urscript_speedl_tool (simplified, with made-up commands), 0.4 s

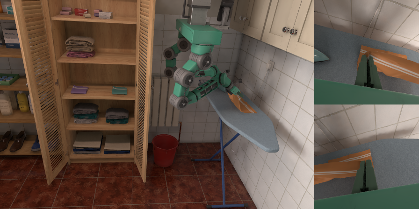R 698 690 1609, 82 57 8, 9 0 -100, 2. L 691 710 1849, 81 58 8, 10 0 -100, 4. Base. Camera 1705, 3 44 90, 100 -6 0

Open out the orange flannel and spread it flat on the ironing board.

right: speedl(in_tool([-0.227, 0.000, -0.008, 0.01, -0.12, 0.00]), a=5)
right: rq_move(255)
left: speedl(in_tool([-0.184, -0.002, -0.013, -0.01, -0.09, 0.01]), a=5)
left: rq_move(255)
set_base([0.000, 0.000, 0.000])
